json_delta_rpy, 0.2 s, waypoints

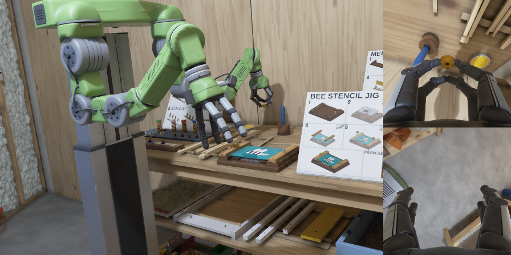R 580 -196 247, 34 0 -94, 83 -47 30, 126, tips 18 -74 147, 18 74 147, -18 74 147, -18 -74 147. L 167 748 166, 1 36 -93, -97 -21 -10, 22, tips 18 19 146, 18 -19 146, -18 -6 141, -18 6 142. Base. Camera 1096 -904 461, -64 74 -20, 77 63 -10

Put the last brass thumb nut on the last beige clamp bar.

{"right": {"position": {"x": 0.0, "y": -0.4, "z": -0.2}, "rotation": {"roll": 0.1, "pitch": 0.0, "yaw": 0.0}, "thumb": {"thumb_x": 0.0, "thumb_y": 0.1, "thumb_z": 0.0}, "index": {"index_x": 0.0, "index_y": -0.1, "index_z": 0.1}, "middle": {"middle_x": 0.0, "middle_y": -0.1, "middle_z": 0.1}, "ring": {"ring_x": 0.0, "ring_y": 0.2, "ring_z": 0.1}}, "left": {"position": {"x": 33.1, "y": -41.3, "z": 5.9}, "rotation": {"roll": -1.3, "pitch": -1.5, "yaw": -5.0}, "grip": 0.06, "thumb": {"thumb_x": 0.0, "thumb_y": -13.6, "thumb_z": -4.8}, "index": {"index_x": 0.0, "index_y": 19.9, "index_z": -7.9}, "middle": {"middle_x": 0.0, "middle_y": 4.6, "middle_z": -2.3}, "ring": {"ring_x": 0.0, "ring_y": -5.0, "ring_z": -2.3}}, "base": {"forward": 0.1, "left": -0.1, "turn_left": 0.0}}
